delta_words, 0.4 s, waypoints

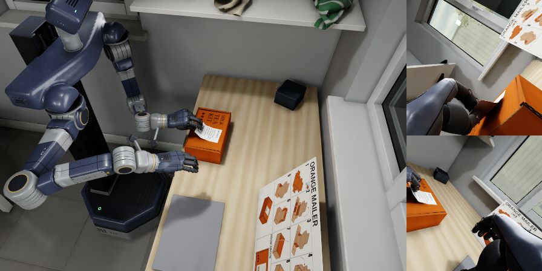R -86 895 602, 33 94 11, 89 -34 30, 72, tips 15 3 125, 21 90 126, 4 90 125, -13 91 122, -27 93 108. L -32 962 862, 79 59 18, -62 77 18, 0, tips 15 -43 123, 23 -53 124, 6 -55 125, -10 -43 56, -22 -42 51. Base. Camera 1872, -1 76 65, 100 1 0

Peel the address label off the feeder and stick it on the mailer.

R tipaway 0 open 1t500500500i500499500m500500500r500499500l500500500 L left 2 down 8 tipaway 0t500493497i499505499m500504498r500500500l500500500 B500500500
